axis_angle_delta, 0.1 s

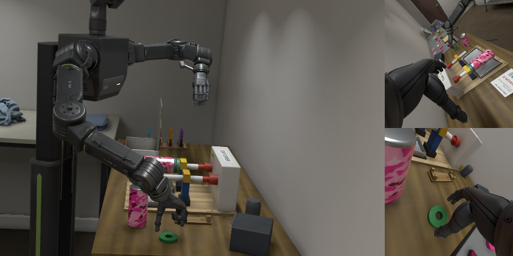R 509 -416 47, 0 0 -100, 58 82 0, 72, tips 12 -3 104, 20 81 105, 5 82 105, -8 34 56, -18 33 50. L 422 140 330, -4 0 -100, -34 94 1, 81, tips 12 21 98, 18 -99 98, 3 -100 100, -11 -100 96, -23 -96 80. Base. Camera 844 -1643 624, -23 95 -22, 96 25 9

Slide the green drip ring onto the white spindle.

right position: 0.0 0.1 -0.4; rotation: -0.23 -0.29 0.93 0.1; gripper: 6.7; thumb: 0.0 0.5 0.0; index: 0.0 -0.3 0.1; middle: 0.0 -0.2 0.0; ring: 0.0 0.0 -0.1; little: 0.0 0.0 0.0
left position: 0.0 0.0 0.0; thumb: 0.0 0.0 0.0; index: 0.0 0.0 0.0; middle: 0.0 0.0 0.0; ring: 0.0 0.0 0.0; little: -0.1 -0.1 0.0
base: 0.0 0.0 0.0
